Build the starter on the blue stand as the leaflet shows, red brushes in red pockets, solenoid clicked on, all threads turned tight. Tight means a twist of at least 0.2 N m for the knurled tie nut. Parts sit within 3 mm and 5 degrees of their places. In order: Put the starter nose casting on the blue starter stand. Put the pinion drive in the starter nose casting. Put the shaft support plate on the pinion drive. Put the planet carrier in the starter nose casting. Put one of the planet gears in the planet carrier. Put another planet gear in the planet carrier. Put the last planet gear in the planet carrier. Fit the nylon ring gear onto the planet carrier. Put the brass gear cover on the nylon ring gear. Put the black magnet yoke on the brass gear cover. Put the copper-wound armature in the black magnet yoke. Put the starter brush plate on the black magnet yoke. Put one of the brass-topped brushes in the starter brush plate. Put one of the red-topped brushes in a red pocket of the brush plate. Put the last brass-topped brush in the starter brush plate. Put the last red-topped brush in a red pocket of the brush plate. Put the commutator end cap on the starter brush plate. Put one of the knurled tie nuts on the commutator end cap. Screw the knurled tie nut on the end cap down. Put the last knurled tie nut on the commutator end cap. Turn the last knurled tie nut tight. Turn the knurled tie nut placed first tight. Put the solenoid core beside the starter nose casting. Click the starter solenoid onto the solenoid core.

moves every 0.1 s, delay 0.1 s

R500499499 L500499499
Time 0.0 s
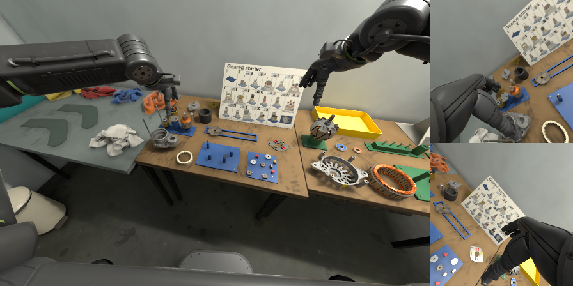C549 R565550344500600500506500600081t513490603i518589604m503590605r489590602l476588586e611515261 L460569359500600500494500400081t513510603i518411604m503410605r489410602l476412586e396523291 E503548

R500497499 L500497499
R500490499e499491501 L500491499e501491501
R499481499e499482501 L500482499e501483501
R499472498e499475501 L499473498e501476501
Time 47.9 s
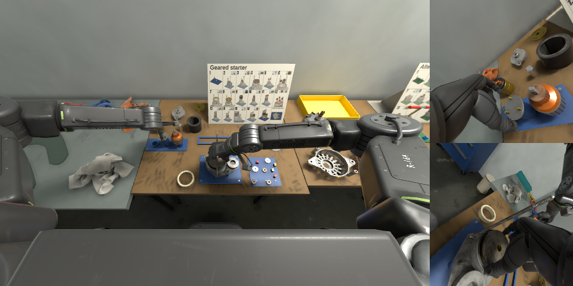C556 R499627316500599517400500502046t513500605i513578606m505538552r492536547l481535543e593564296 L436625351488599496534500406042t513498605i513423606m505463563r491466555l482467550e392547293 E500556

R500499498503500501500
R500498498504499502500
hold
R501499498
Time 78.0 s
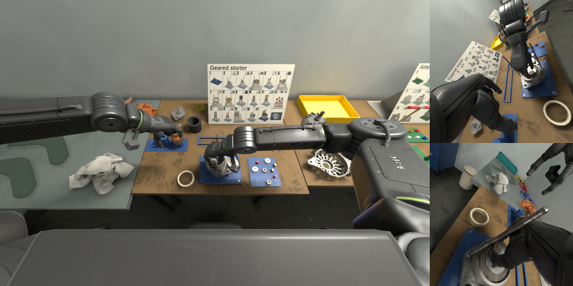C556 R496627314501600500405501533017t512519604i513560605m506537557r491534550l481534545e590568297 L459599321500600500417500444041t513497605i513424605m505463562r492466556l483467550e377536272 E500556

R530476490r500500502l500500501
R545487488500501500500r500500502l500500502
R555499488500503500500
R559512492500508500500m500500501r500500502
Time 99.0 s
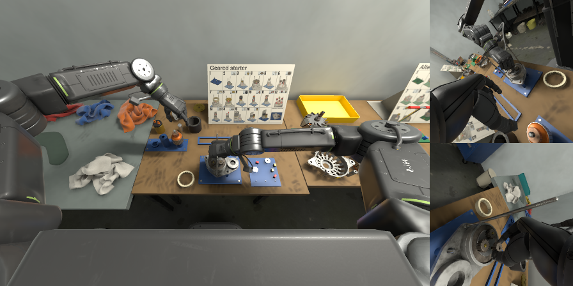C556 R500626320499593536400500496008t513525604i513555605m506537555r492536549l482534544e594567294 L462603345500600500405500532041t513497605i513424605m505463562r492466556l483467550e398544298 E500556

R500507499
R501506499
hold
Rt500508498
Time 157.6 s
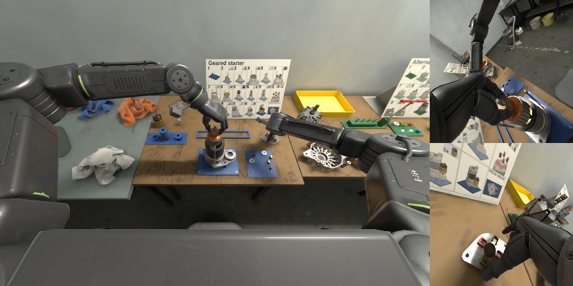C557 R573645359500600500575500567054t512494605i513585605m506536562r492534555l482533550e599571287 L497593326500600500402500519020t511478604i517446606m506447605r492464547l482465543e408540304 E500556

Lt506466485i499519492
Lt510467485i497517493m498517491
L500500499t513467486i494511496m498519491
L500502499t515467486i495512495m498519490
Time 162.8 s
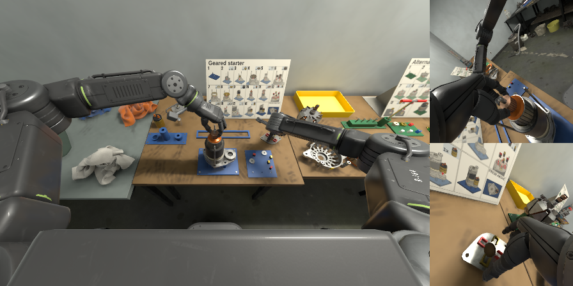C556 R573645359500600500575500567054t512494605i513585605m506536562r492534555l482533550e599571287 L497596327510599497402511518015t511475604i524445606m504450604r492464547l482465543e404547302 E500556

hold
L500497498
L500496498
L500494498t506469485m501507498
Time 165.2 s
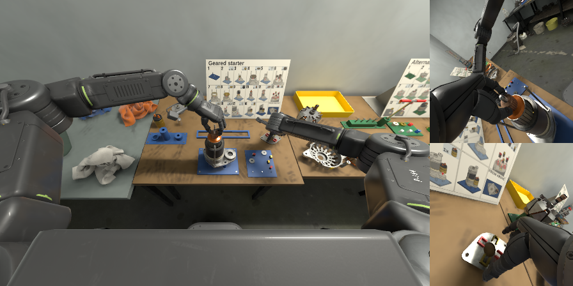C556 R573645359500600500575500567054t512494605i513585605m506536562r492534555l482533550e599571288 L497596329509600499402509519016t515476604i521443606m505452604r492464547l482465543e405547303 E500556

Lt498469485i495530486
hold
L500497499
L500495499
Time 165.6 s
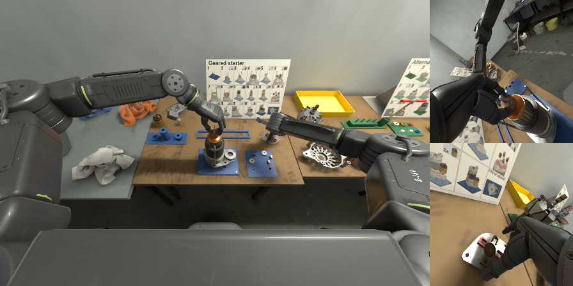C556 R573645359500600500575500567054t512494605i513585605m506536562r492534555l482533550e599571287 L497596328509600499402509519015t513475604i520444606m505452604r492464547l482465543e405547303 E500556

L499495499t509475487i498520492m499512493
L499499498t507487494i500502501m499514493
Lt504516508i503484508m499499501r500501504l501501503
Lt503510506i502489506m498502500r500502508l501502507
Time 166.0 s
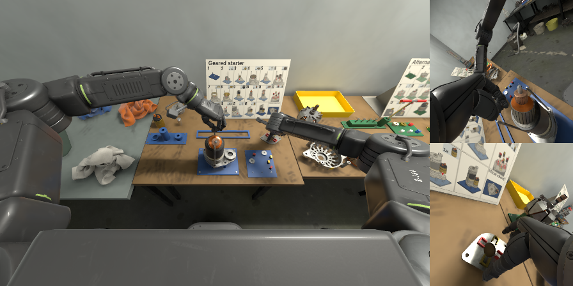C556 R573645359500600500575500567054t512494605i513585605m506536562r492534555l482533550e599571287 L497594329510600499402510519000t510456597i517465599m508452604r492464547l482465543e405547303 E500556

Lt502512506i502488505m497500501r500501505l500501504
Lt503509504
L500499496504500501500t501510502i501491501m500493501r500500502l500500502
L501497491510499503500t500513501i500488500m500488500l500500501
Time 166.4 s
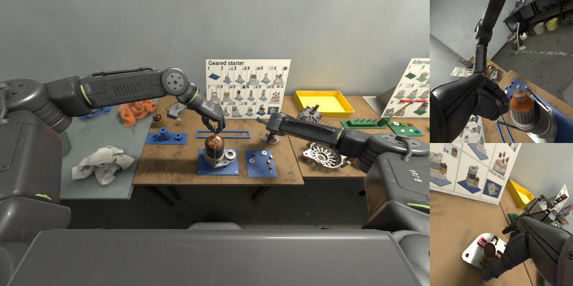C556 R573645359500600500575500567054t512494605i513585605m506536562r492534555l482533550e599571287 L497595328509600499402510519003t512468604i520452605m505452605r492466553l482467548e405547303 E500556

L501496486515499504500t500517500i500484500m500484500l500500501
L501496483518499505500t500515500i500486500m500486500l500500501
L501497482519499505500
L502499482519499505500
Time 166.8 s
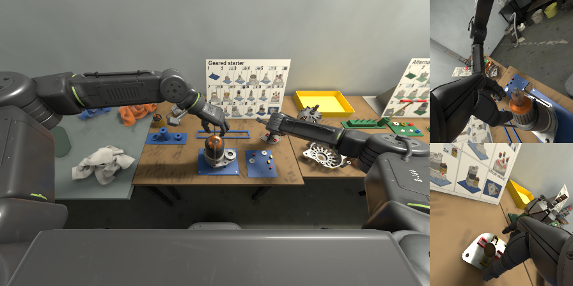C556 R573645359500600500575500567054t512494605i513585605m506536562r492534555l482533550e599571287 L497594325505599514402502519035t513484604i520437606m506437605r492466555l482467549e403542302 E500556

L502502482519500504500
L502505482519500504500e504489501
L502506484518500504500
L502506486517499504500
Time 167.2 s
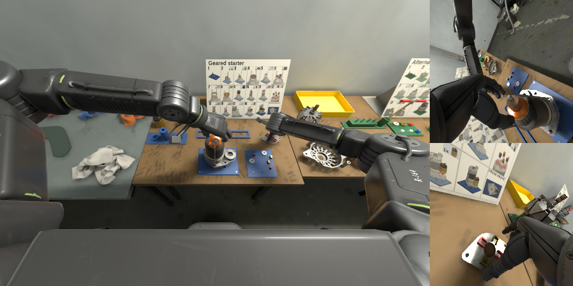C556 R573645359500600500575500567054t512494605i513585605m506536562r492534555l482533550e599571288 L498595320500593537402493517043t512489604i520433605m506433605r492466555l482467550e403537301 E500556

L502504489513499503500
L501503493509499502500
L500501496505500501500
hold
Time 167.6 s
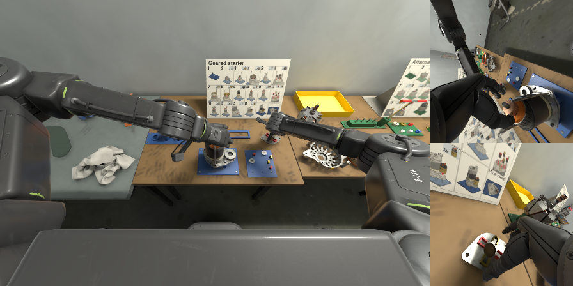C556 R573645359500600500575500567054t512494605i513585605m506536562r492534555l482533550e599571288 L498596317496585552402486514043t512489604i520433605m506433605r492466555l482467550e406537303 E500556

hold
hold
L499504502
L499508505
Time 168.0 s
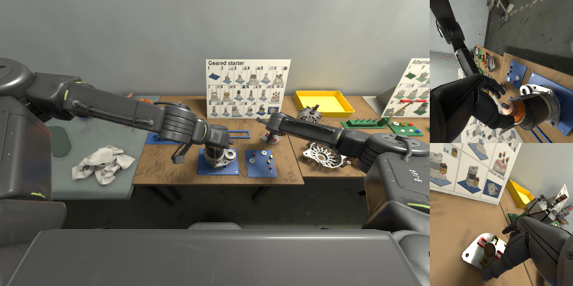C556 R573645359500600500575500567054t512494605i513585605m506536562r492534555l482533550e599571288 L498596317496584554402486515043t512489604i520433605m506433605r492466555l482467550e406538303 E500556

L499511506
L499509506
L499506503
hold
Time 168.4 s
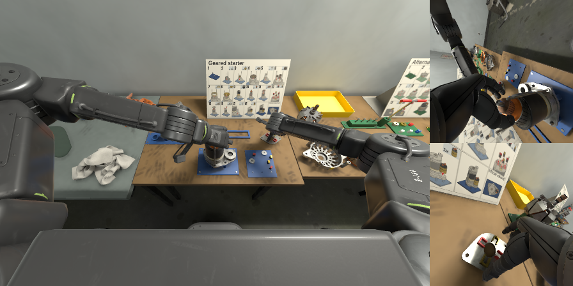C556 R573645359500600500575500567054t512494605i513585605m506536562r492534555l482533550e599571288 L498600319495584554402485515043t512489604i520433605m506433605r492466555l482467550e406540303 E500556

hold
hold
Lt500496500i500503500m500503500
Lt500490500i500509500m500509500
Lt500487500i500512500m500512500
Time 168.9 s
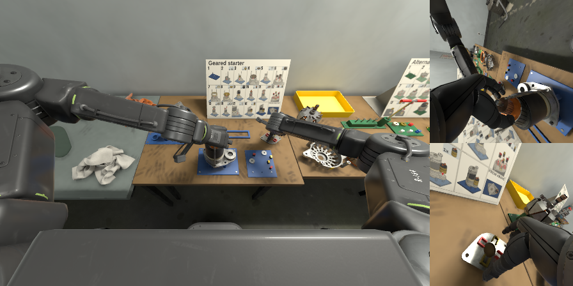C556 R573645359500600500575500567054t512494605i513585605m506536562r492534555l482533550e599571288 L498600319496584554402485515040t513487604i520434606m506434605r492466555l482467550e406540303 E500556

Lt500488500i500513500m500512500
Lt500494500i500509500m500509500
Lt501492497i499502498m499502498l500500499
Lt502478492i498507496m499507495r500500498l500500498
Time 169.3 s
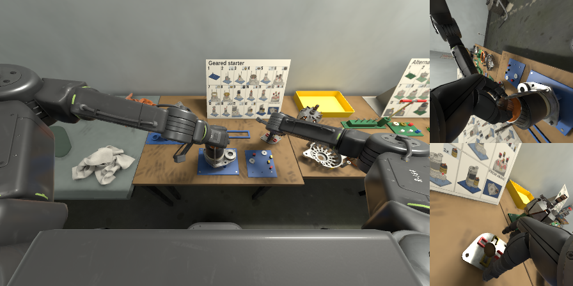C556 R573644359500600500575500567054t512494605i513585605m506536562r492534555l482533550e599571288 L498600319496584554402486515022t512480605i520446606m506445606r492466555l482467550e406540303 E500556

Lt504466485i498513494m499513492
Lt504468486i498514495r500500497l501500498
Lt504467485i498517494m500515493l501499498
Lr500500498
Lr500500498l500500498
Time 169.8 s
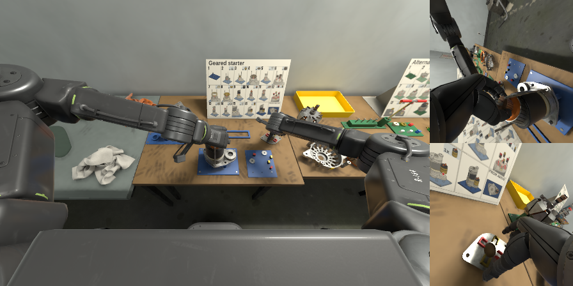C556 R573644359500600500575500567054t512494605i513585605m506536562r492534555l482533550e599571287 L498600319495584554402485514020t513477604i520445605m505445604r492466552l482466547e406540303 E500556

Lt503468485r500500498l500500498
hold
Lr500500498l500500498
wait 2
L501498499r499499499l500499499
L501495499499500500500
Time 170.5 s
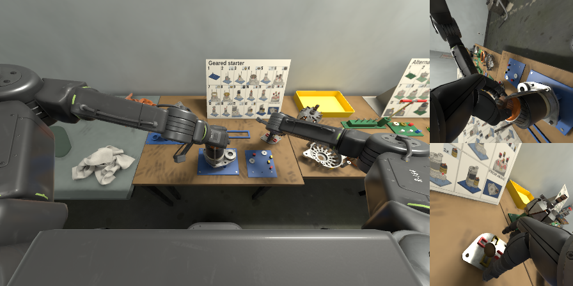C556 R573644359500600500575500567054t512494605i513585605m506536562r492534555l482533550e599571287 L498600319495584554402485514020t513477604i521446605m506445604r492466549l482466544e406540303 E500556

L501493499497500500500
L500493500494500499500
L499493501491500499500m498516493r500499499
L499493502490500499500
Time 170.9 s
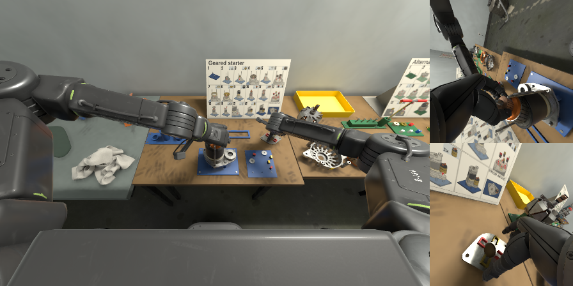C557 R573645359500600500575500567054t512494605i513585605m506536562r492534555l482533550e599571287 L498599320496587549402486515020t513477604i521445605m506444605r491465548l482465543e406539302 E500556

L499493502490500499500e501489499
L499494503489500498500e501492499
L499493503489500498500e501493499
L499493504489500498500e499497499
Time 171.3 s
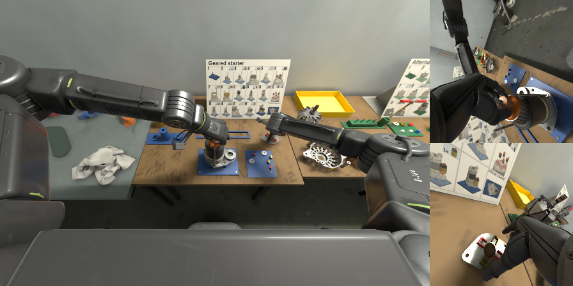C557 R573645359500600500575500567054t512494605i513585605m506536562r492534555l482533550e599571287 L498598321497593537402490517019t513476604i521445605m504445605r491465547l482465543e406536302 E500556

L499494504490500498500e501500500
L499495504490500499500e501503501
L499496504489500499500e502505502
L499496504489500499500e501507502
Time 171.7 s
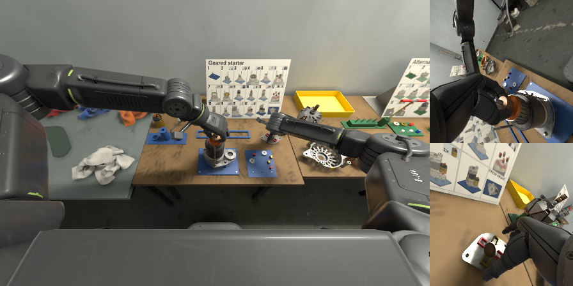C557 R573644359500600500575500567054t512494605i513585605m506536562r492534555l482533550e599571287 L498597322498597525402494518019t513476604i521445605m504445605r491465547l482465543e406536302 E500556

L499497505489500498500e501509502
L499497505489499498500e501510502
L499498504490500498500e504509503
L499498504491500498500
